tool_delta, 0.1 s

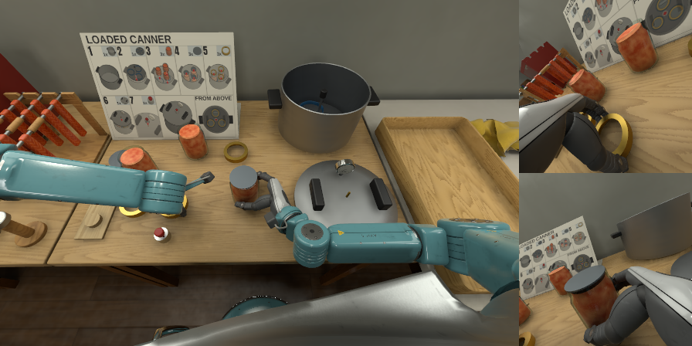R -37 489 280, -84 44 30, 33 0 94, 66, tips 15 6 124, 24 86 125, 6 88 125. L -232 506 252, 0 100 0, 77 0 -63, 72, tips 15 -3 124, 24 -91 126, 6 -90 125. Base. Camera 1322, 0 82 57, 100 0 0

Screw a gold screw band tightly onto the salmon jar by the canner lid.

R500500500500500500485t502533495i499483499m500485498 L500500500500500500482t501470498i499512500m500512498 B500500500
